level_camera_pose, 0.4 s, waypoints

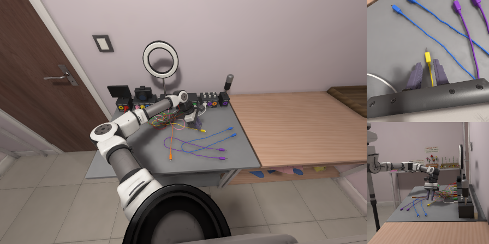R 98 564 483, 51 85 -14, -26 0 -97, 26. Base. Camera 1413, 0 74 67, 100 0 0
R524641371551585486474500403026 B500500500

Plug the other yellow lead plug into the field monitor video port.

R529649369551585485472500404026
